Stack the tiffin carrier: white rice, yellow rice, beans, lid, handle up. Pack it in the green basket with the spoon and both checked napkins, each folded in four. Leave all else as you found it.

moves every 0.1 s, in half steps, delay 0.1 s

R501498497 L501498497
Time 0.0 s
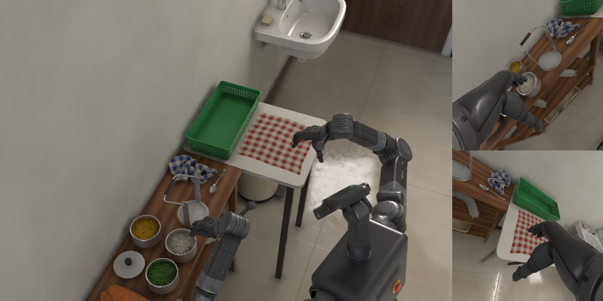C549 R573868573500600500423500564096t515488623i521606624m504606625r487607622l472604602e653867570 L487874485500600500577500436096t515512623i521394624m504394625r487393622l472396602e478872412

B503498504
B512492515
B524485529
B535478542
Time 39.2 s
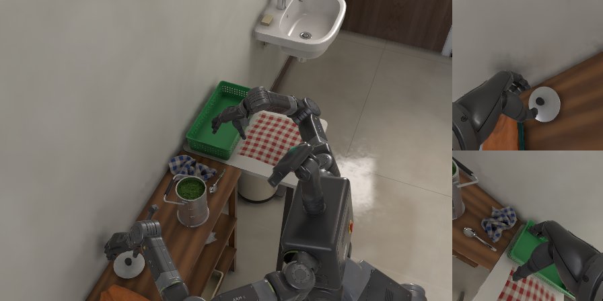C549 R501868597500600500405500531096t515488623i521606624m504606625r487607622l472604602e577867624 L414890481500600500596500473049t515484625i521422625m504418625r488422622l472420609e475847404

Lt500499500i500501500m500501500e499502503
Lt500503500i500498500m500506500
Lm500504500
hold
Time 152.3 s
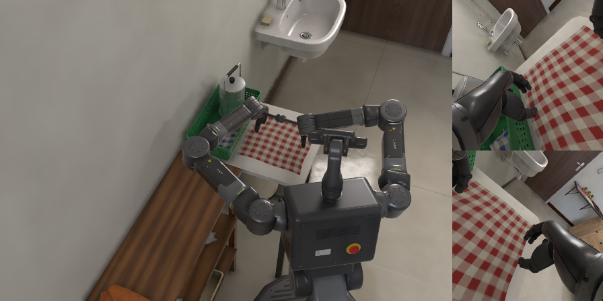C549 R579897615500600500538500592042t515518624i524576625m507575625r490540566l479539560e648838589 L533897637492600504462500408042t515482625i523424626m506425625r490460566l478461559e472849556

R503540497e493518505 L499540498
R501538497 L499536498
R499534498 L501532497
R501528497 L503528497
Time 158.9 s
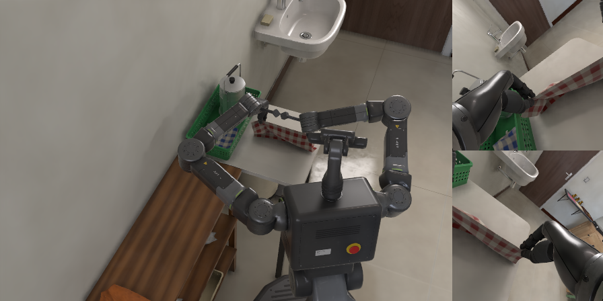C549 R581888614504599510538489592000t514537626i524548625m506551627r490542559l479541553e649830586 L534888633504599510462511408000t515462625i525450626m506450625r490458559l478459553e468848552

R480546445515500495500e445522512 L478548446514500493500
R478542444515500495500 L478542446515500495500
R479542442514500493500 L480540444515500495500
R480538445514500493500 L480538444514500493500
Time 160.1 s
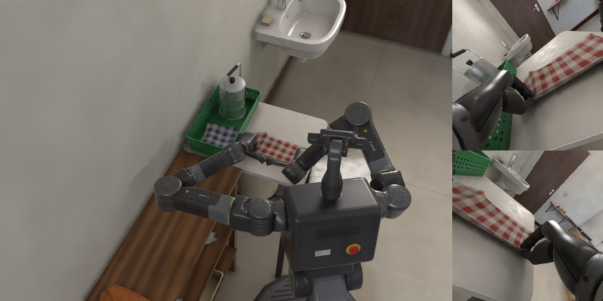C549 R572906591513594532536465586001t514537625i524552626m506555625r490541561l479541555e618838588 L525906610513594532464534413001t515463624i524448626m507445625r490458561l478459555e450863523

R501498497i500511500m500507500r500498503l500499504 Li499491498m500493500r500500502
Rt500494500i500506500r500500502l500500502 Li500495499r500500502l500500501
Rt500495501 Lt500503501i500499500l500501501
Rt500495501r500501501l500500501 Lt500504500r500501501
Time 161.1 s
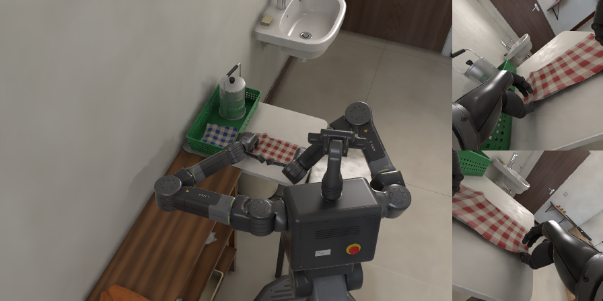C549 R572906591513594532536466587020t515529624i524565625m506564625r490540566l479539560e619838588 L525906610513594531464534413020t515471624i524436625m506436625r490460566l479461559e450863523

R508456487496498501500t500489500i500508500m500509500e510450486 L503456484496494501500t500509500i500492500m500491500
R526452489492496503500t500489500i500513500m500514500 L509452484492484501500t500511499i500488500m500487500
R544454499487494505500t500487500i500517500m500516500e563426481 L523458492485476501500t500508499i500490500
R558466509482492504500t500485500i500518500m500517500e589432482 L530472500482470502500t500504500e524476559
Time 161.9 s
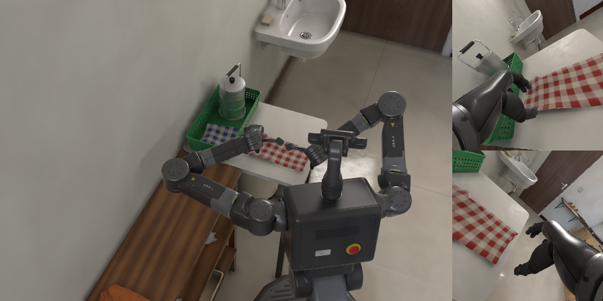C549 R587892591506599516530483594089t515495625i524599626m507598626r490540566l479539560e642821583 L531894608504598517492517402046t515484625i524423625m507422625r490460566l479461559e456855536

R564474511484492504500 L531478504482466502500
R564474511484490504500 L529482504484466502500
R563474509487490505500 L529484504485466501500
R562476505489492504500 L527490503488464502500e554476550
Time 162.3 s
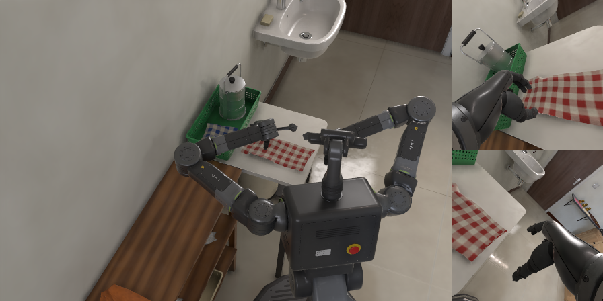C549 R599887593502600505523495597096t515488623i524606624m507606626r490540566l479539560e666823578 L537890609501600505516505401046t515484625i524423625m507422625r490460566l479461559e466850549

R557478499492492503500 L525496504492462501500e552480545
R554478495496492501500 L521502505496462501500e548490540
R551478494500494500500 L519506506498462501500e550494537
R550482492499494498500 L519508506500462500500e548494534
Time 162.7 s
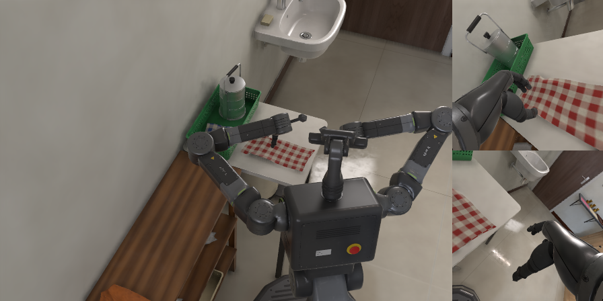C549 R611883593499600500518500598096t515488623i524606624m507606626r490540566l479539560e684826569 L542890610500600500541500409046t515484625i524423625m507422625r490460566l479461559e476846559

R549482493499494498500 L517508507500462500500e547490530
R549482493500494500500 L517510507500462500500e547478525
R549480493500494500500 L517508507500462500500e551468522
R549480493500492500500 L517506505500462500500e552468520
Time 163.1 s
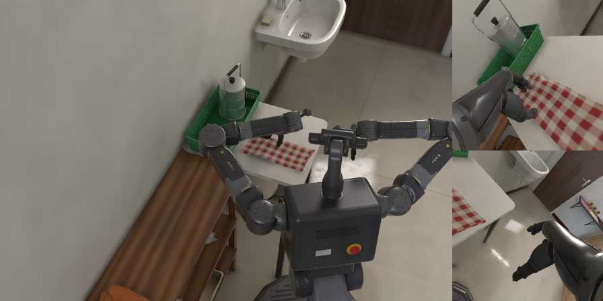C549 R621880592500600500514500599096t515488623i524606624m507606626r490540566l479539560e696830560 L545892611500600500565500424046t515484625i524423625m507422625r490460566l479461559e486844565

R548482491499492498500 L517508505500462500500e551472518
R548482491500494500500 L517508505500462500500e553476517
R549480493502494499500 L517508507500462500500e555480516
R546482492500494500500 L515508505500466500500e549480512
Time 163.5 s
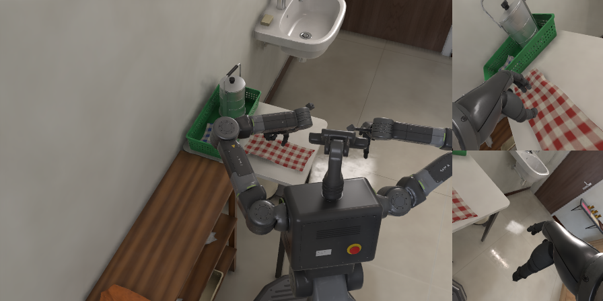C549 R632876590499600500508500600096t515488623i524606624m507606626r490540566l479539560e706836549 L549894613500600500583500444046t515484625i524423625m507422625r490460566l479461559e497837568

R528486494 L510504503500478500500e532488507
Le514496503
hold
R497498499
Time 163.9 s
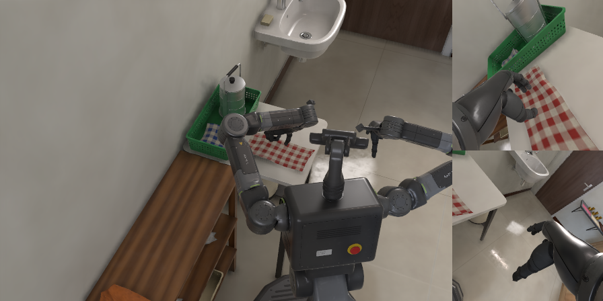C549 R637874590499600500506500600096t515488623i524606624m507606626r490540566l479539560e710841543 L551895614500600500590500456046t515484625i524423625m507422625r490460566l479461559e503835570

hold
hold
hold
R497498497
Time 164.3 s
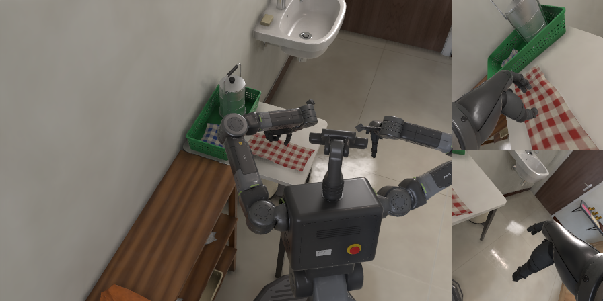C549 R637874590499600500506500600096t515488623i524606624m507606626r490540566l479539560e710841543 L551895614500600500590500456046t515484625i524423625m507422625r490460566l479461559e503835570

hold
R497498497
hold
hold
R507494495502498499500 L502500499502492499500e511496502
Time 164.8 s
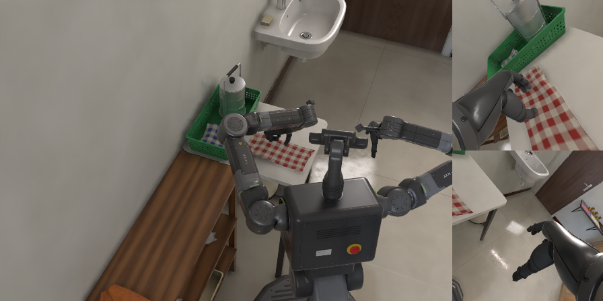C549 R637874590500600500506500600096t515488623i524606624m507606626r490540566l479539560e710841543 L551895614500600500590500456046t515484625i524423625m507422625r490460566l479461559e503835570

R515490495 L504502501502486499500e520492503
R513492495500498500500
R506496498
hold
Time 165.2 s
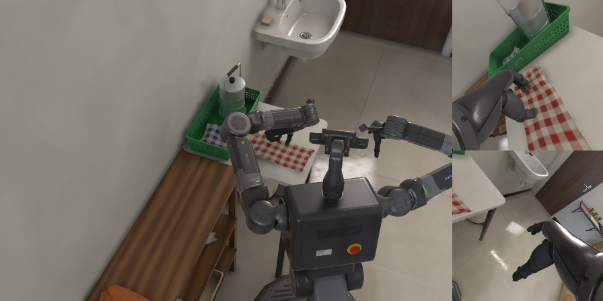C549 R639873589499600500505500600096t515488623i524606624m507606626r490540566l479539560e712842540 L552895614500600500592500461046t515484625i524423625m507422625r490460566l479461559e506833570

L497500499
hold
hold
hold
L497498497
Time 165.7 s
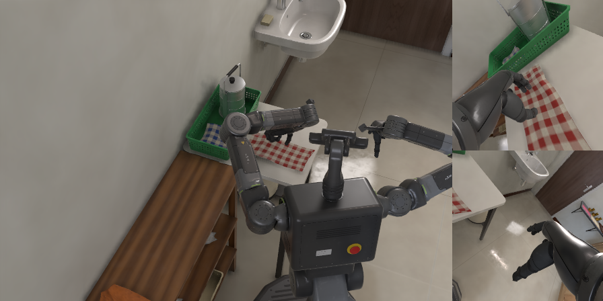C549 R639873589500600500505500600096t515488623i524606624m507606626r490540566l479539560e712842540 L552896614500600500592500461046t515484625i524423625m507422625r490460566l479461559e506834570

hold
hold
hold
L497508499
L498518501500502500500
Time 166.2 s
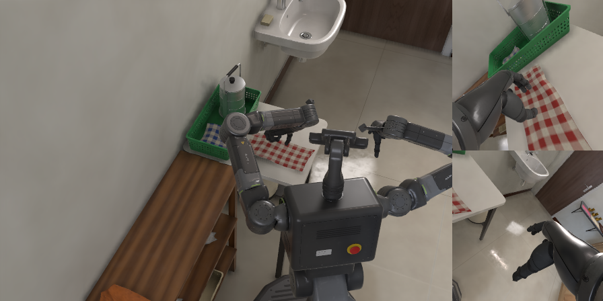C549 R639873589500600500505500600096t515488623i524606624m507606626r490540566l479539560e712842540 L552896614500600500592500461046t515484625i524423625m507422625r490460566l479461559e505834570

L498530501500504500500
L498534501500506500500
L497536499
L497530499
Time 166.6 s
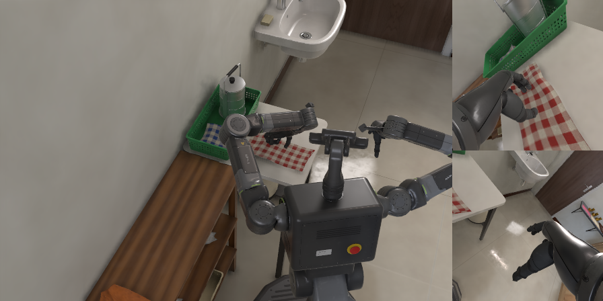C549 R639873589500600500505500600096t515488623i524606624m507606626r490540566l479539560e712842540 L552901614500600500591500459046t515484625i524423625m507422625r490460566l479461559e505837571

L497524499
L499520498
L499510498
hold
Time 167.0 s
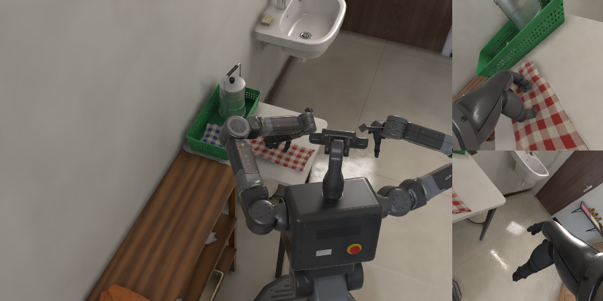C549 R639873589500600500505500600096t515488623i524606624m507606626r490540566l479539560e712842540 L551907615500600500591500459046t515484625i524423625m507422625r490460566l479461559e505840572

Lt501493500i500505500m500505500
hold
Li500505500
Lt500494500i500505500m500505500
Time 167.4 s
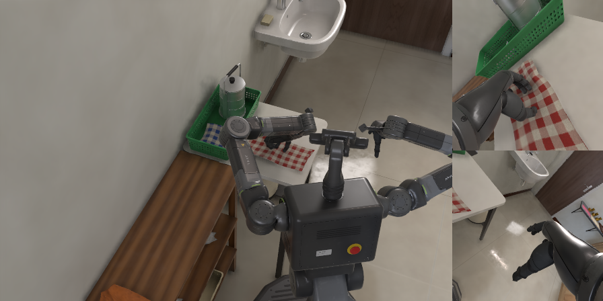C549 R639873589500600500505500600096t515488623i524606624m507606626r490540566l479539560e712842540 L552907615500600500591500458038t515480625i524426625m507427625r490460566l479461559e505840572

Lt500495500i500505500
Lt500494500i500505500m500505500
Lt500494499i500505500m500505500
Lt500493499i500505500
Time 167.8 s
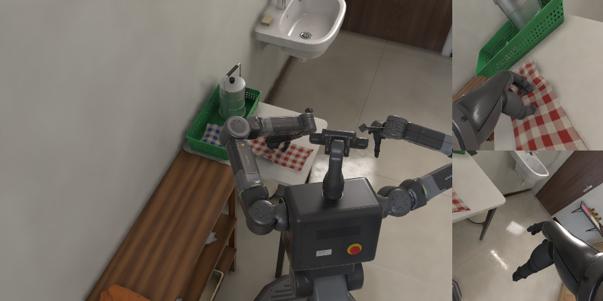C549 R639873589500600500505500600096t515488623i524606624m507606626r490540566l479539560e712842540 L552907615500600500591500458029t514475625i524432626m506432625r490460566l479461559e505840572

Li500506500m500505500
Lt500496500i500506500m500505500
Lt500497500i500506500m500505500
Lt500497500i500506500m500505500
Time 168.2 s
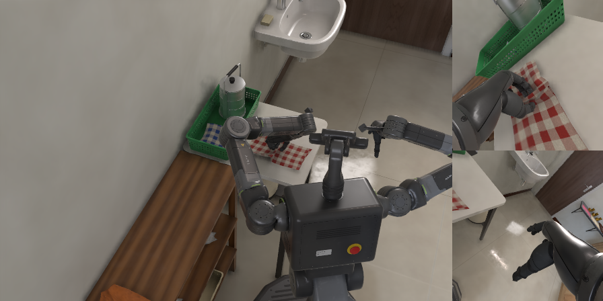C549 R639873589500600500505500600096t515488623i524606624m507606626r490540566l479539560e712842540 L551907615500600501591500459017t515470624i524438626m507438625r490460566l479461559e505840572

Lt500496500i500506500m500505500
Lt500496500i500507499m500505500
Lt500496500i499507499m500505500
Lt500495500i499506500m500505500
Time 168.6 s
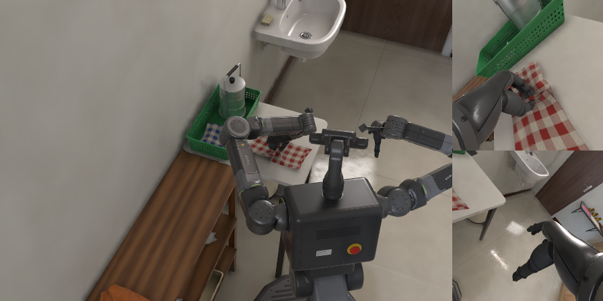C549 R639873589500600500505500600096t515488623i524606624m507606626r490540566l479539560e712842540 L551907615500600501591500459008t515467625i524444626m507443625r490460566l479461559e505840572

Lt500494500i499506500m500506500
Lt500497499i500507498m500506499
Lt501493498i499505498m499504498
Lt501490498i499504499m499505498r500500498l500500498
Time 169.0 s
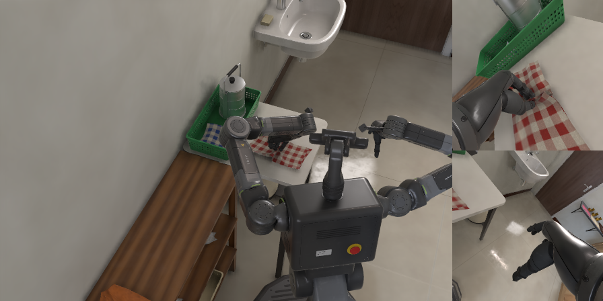C549 R639873589500600500505500600096t515488623i524606624m507606626r490540566l479539560e712842540 L551907615500600501591500459003t515467625i524451625m507447626r490460566l479461559e505840572

Lt501490498r500500497
Lr500500497l500500497
Li499503499r500500497
Li499504499r500499498l500499498
Lr500499498
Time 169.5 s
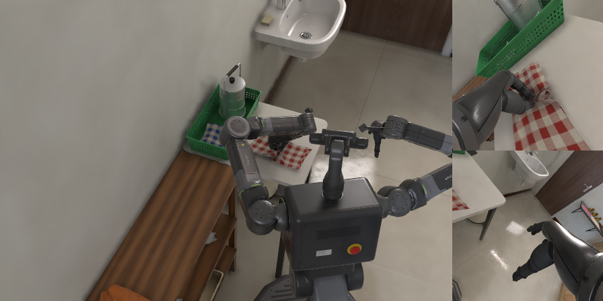C549 R639873589500600500505500600096t515488623i524606624m507606626r490540566l479539560e712842540 L552907615500600500591500458001t514465625i524450626m506448626r490460562l478461556e505840572

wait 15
L499490496
L499472496
L497452497e502470493
L497438497e502456489
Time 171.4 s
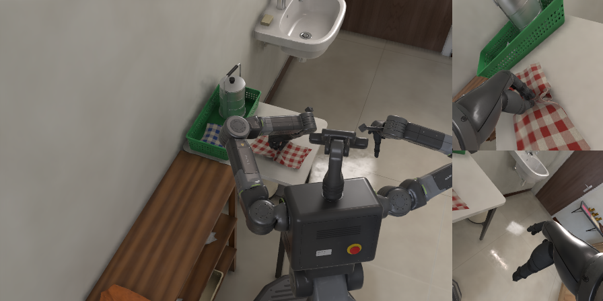C549 R639874590500600500505500600096t515488623i524606624m507606626r490540566l479539560e712842540 L552905614500600500591500458000t514464625i524450626m506448626r490459561l478460555e505839572

L499434496e505448485
L499434496e509446484
L499434496e507456485
L497434497e508450480
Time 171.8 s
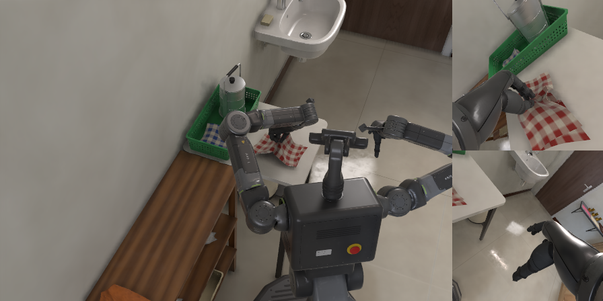C549 R639873589500600500505500600096t515488623i524606624m507606626r490540566l479539560e712842540 L551892614500600500591500458000t514463625i524450626m506448626r490459561l478460555e505829569

L494432500e509448478
L494428500e506452476
L489422500e503460478
L485414501e505448468
